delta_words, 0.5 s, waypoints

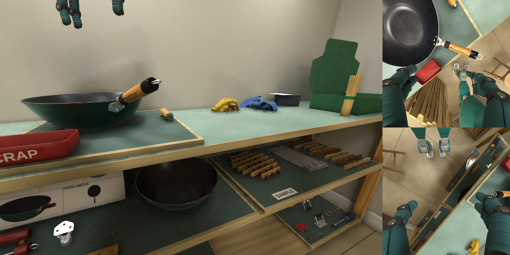R 96 -124 172, -8 100 4, -87 -9 48, 113, tips 0 -66 146, 12 64 147, -12 64 147. L -194 -126 353, 2 100 -2, 93 -3 -38, 113, tips 0 66 146, 12 -64 147, -12 -64 147. Base. Camera 942, 0 30 95, 100 0 0

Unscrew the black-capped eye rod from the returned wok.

R left 30 down 30 away 30 tipaway 9 cw 6 tipleft 18 close 32t500514500i500479500m500479500 L down 18 away 8 tipnear 4 ccw 21 tipright 5 close 32t500487500i500521500m500521500 B500500500
